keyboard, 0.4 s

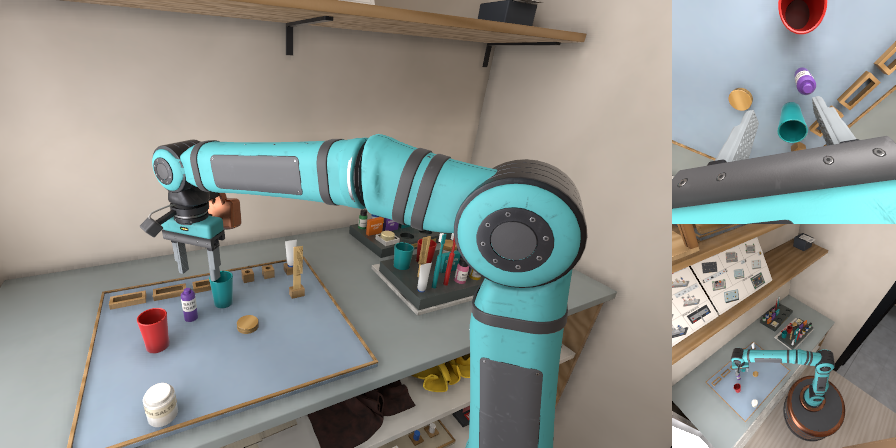R -263 413 630, 1 100 0, -96 1 29, 66. Camera 557, 2 42 91, 100 -5 0

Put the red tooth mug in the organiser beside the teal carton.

> a47 f9 s53 e2
